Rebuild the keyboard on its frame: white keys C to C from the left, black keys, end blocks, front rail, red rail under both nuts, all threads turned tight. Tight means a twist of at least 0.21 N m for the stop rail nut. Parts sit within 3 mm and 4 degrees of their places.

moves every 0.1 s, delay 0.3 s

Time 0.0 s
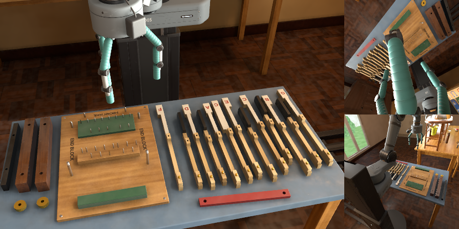C543 R474619407500600499402500481128e477539465

hold
R500502500
R500508500e500508500
R500516500e500517500
R500523500e500521500
R500525500e500521500
R500524500e500521500
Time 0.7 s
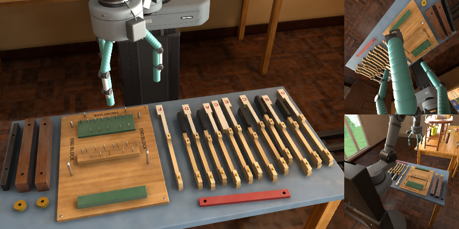C543 R474622407500600499402500481128e477540465

R500521500e500520500
R500519500e500520500
R500519500e500520500
R500520500e500520500
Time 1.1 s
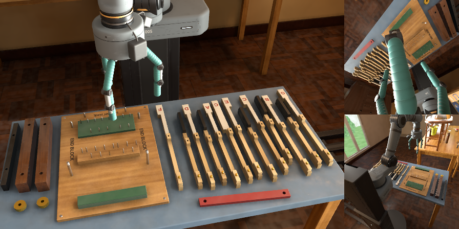C543 R474633407500600499402499481128e477550465

R500518500e500520500
R500512500e500519501
R500505500
hold
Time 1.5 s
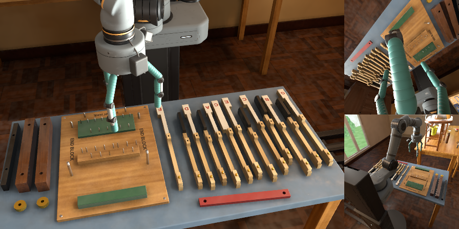C543 R474640407500600499402499481128e477558465

R500500500
hold
hold
R513500503500500500460
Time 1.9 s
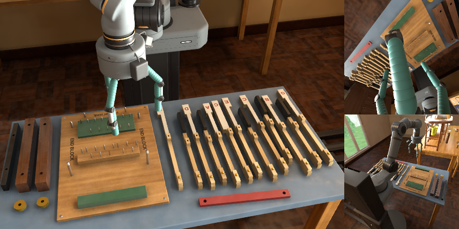C543 R474643407500600499402499481128e477563465

R526500507500500500460
R540500511500500500460
R547500514500500500460
R551500515500500501460
R551500515500500500460
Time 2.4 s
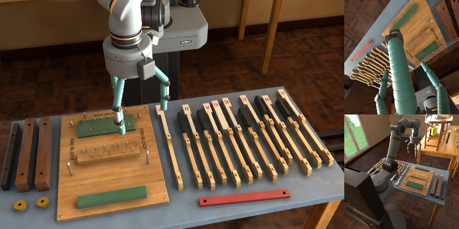C543 R479643408500600499402500481125e480562467

R552500514500499500460
R551500514501499500460
R551500515501500500460
R552500514500500500460
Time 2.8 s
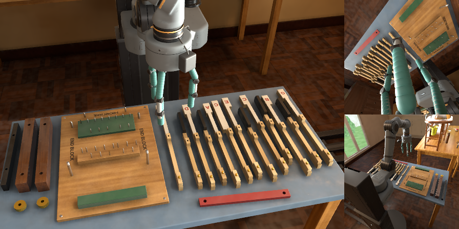C543 R501644414499600499402499481091e491560472

R551500514500500500463
R551500515
R551501514
R552501514500499499500
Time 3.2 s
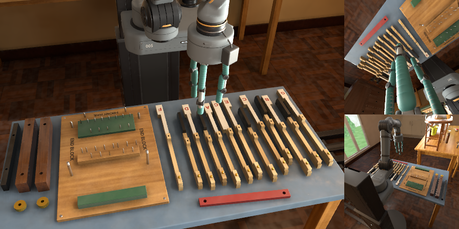C543 R523643421499600499402499481055e503560475

R552500514
R551501515
R548507514
R546516513
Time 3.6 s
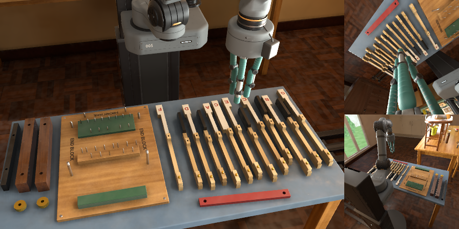C543 R543644426499600499402499481027e515562476

R534530509
R522544506
R512551503
R508552502
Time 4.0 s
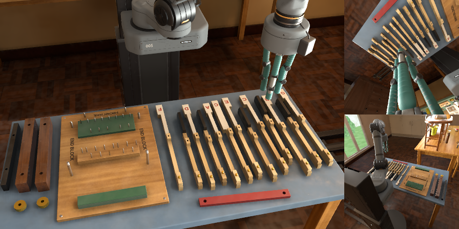C543 R567647433499600499402499480027e529566476

R505552501
R503552501
R501548500499500500500
R499541500
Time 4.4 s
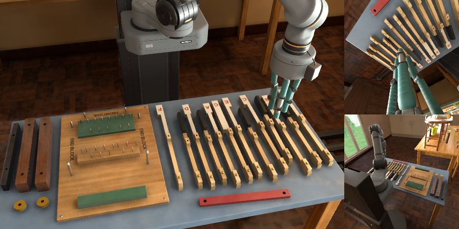C543 R575668435499600500402499480027e537572473

R499531500
R499521500
R499511499
hold
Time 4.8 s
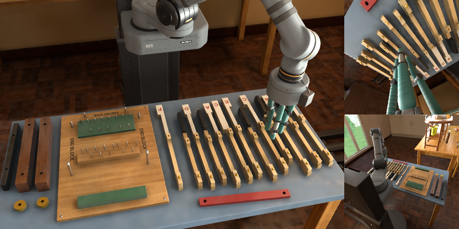C543 R576689436498600500402498480027e543580468

hold
hold
R502509502500499499500
R503518503
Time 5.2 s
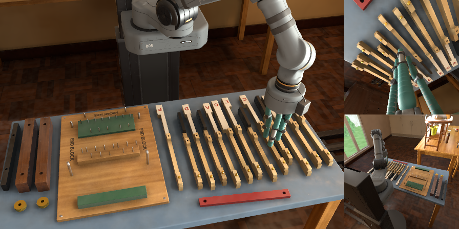C543 R576694436499600499402499480027e545583467

R503520502500500499500
R501516500
R500509500
hold
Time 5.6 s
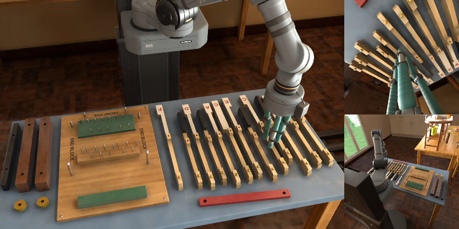C543 R576697436500600499402499479027e546584466

hold
R500499500500500500485
hold
hold
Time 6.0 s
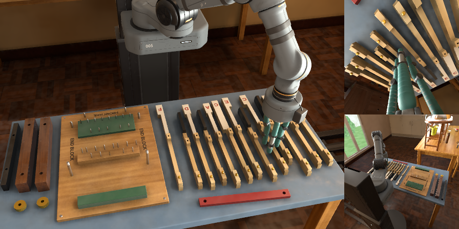C543 R577703436500600499402500480027e547587465

hold
hold
hold
hold
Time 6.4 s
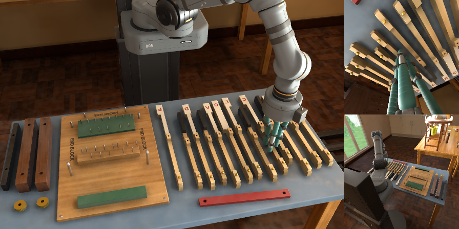C543 R577702436500600499402500480021e547587465

hold
R500487500
R500473500
R496460499
R490455498
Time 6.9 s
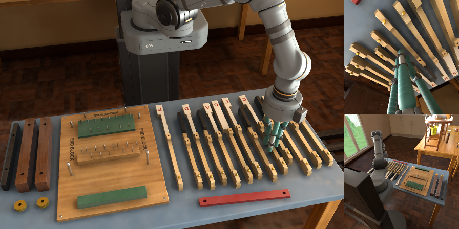C543 R577703436500600499402500480020e547587465

R474464494
R458477490
R449490488
R447497488
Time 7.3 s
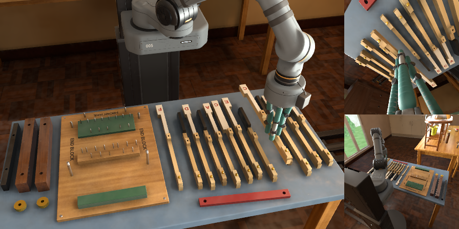C543 R576689436501600498402501479020e541578469

R448500489
R447500489
R447500488501501501500
R447500488
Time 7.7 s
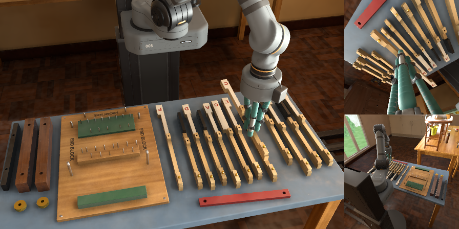C543 R555681431501600499402501479020e526570468

R448500488
R448500488
R447500489
R447500488
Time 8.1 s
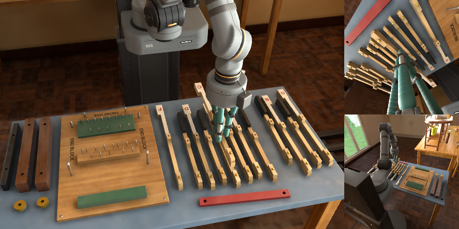C543 R532681426500600499402500480020e512567465

R447500488
R448500488
R448500488
R449501489
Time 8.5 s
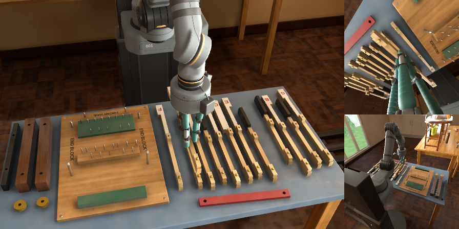C543 R509681421500600499402500480020e497566462

R455505490
R463510492
R478514495
R490515498
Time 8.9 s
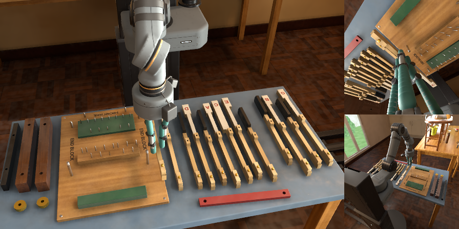C543 R488681416500600499402500480020e483567459

R498510499
hold
R501499500500501500500
R500499500
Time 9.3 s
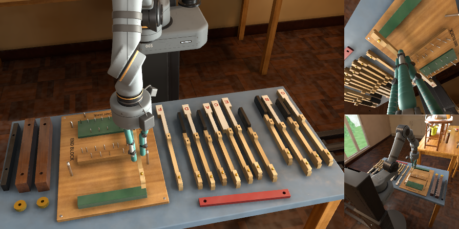C543 R475687413500600500402500480020e476571454

hold
R501500501
R503500502
R503502501
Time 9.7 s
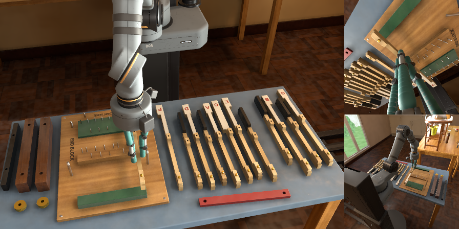C543 R475687413499600499402499481020e476571454

R501505500
R500506500
R500505501
R500505501
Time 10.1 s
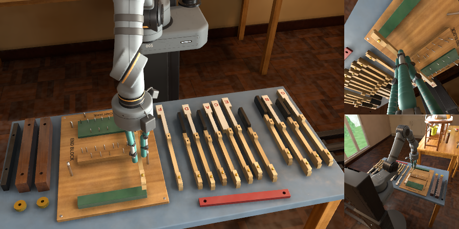C543 R475688413499600499402499481020e477571454

R500506500
R500506500
R500505500
R500505500
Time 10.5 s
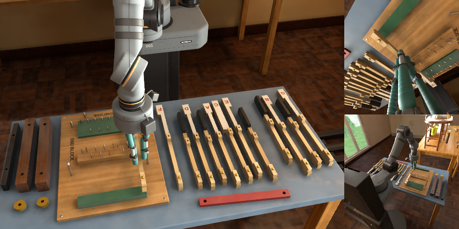C543 R475690414499600499402499481020e477573452

R500505500
R500506500
R500506500500500500510
R500504500500500500506
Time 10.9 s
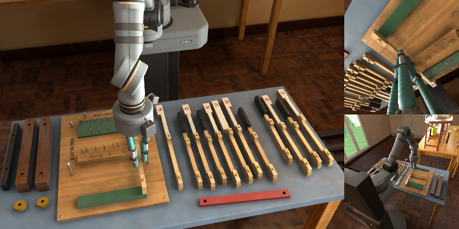C543 R475693413499600499402499481020e477574451

R500501500
hold
hold
hold
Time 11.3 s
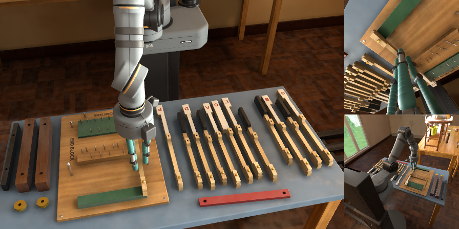C543 R475695413499600500402499481030e477575450

hold
hold
hold
hold
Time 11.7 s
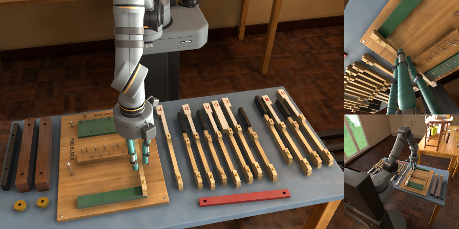C543 R475695413499600500402499481026e477575450

R500488500
R502476501
R515474505
R531479510
R543488514
R547497516
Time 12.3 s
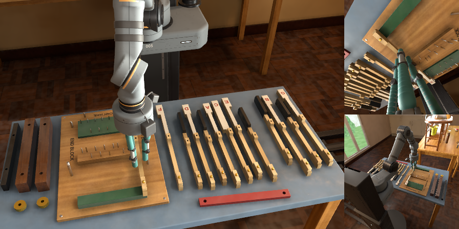C543 R476690413499600499402499481026e477572453

R548500516
R549500517
R548501517
R546504516
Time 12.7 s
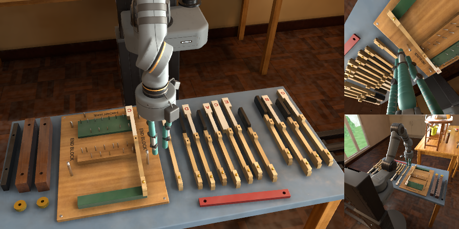C543 R492684419499600499402499481026e488567459

R538512513
R527520509
R515522505
R505518502
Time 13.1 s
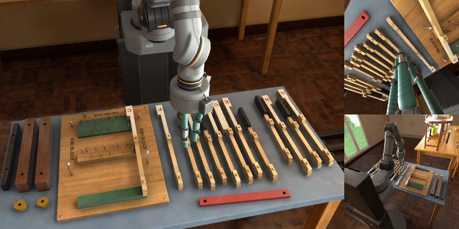C543 R514685426499600499402499481026e502566463

R500510500
hold
hold
hold
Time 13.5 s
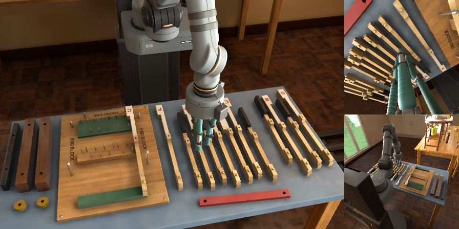C543 R521693429499600500402499481026e509571459

R501510501
R501519502
R501520501
R500516500
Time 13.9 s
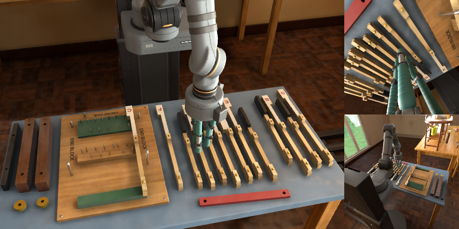C543 R521694429500600500402500481026e509571458

R499509500
hold
R500500500
R500500500499500500486
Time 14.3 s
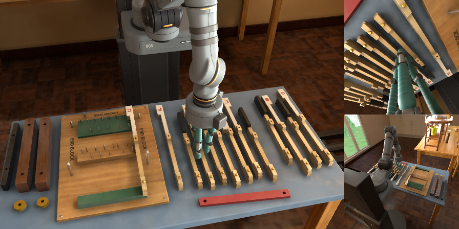C543 R522702429500600500402500481026e511576454

hold
R500500500500500500500
hold
hold
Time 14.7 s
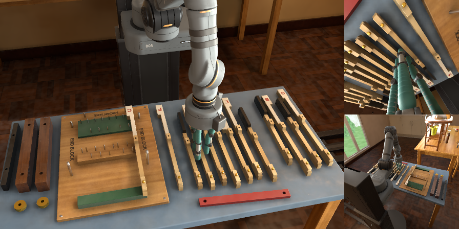C543 R521703429500600499402500481026e511576453

hold
hold
hold
R501487500
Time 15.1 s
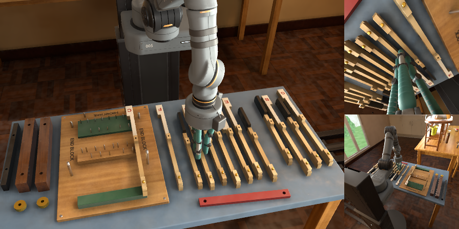C543 R521703429500600499402500481020e511576453

R500473499
R497460500
R492455499
R477463495
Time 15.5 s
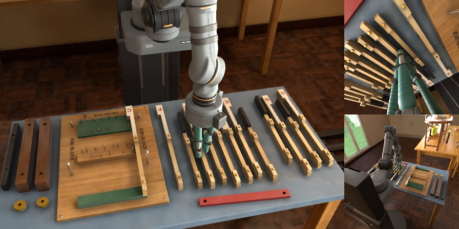C543 R522699429500600499402500481020e511575455

R462475492
R452488490500500500500
R448496489
R447500490
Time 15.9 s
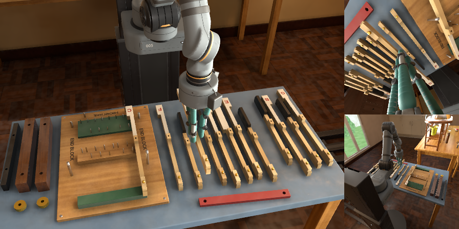C543 R517683428500600498402499481020e503565465

R448500489500500500500
R448500489499500500500
R450501490
R455505491
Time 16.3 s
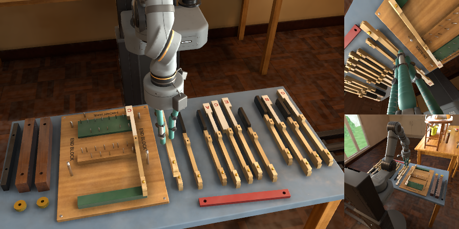C543 R492680423500600498402500481020e489564465

R464510493
R478514496
R491515498
R498510499
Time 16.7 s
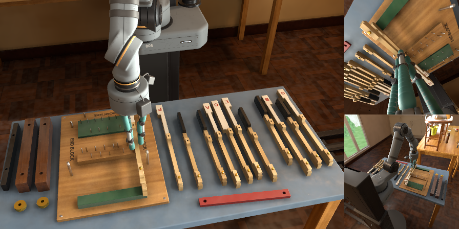C543 R471682419500600498402500481020e475565462

hold
hold
hold
hold
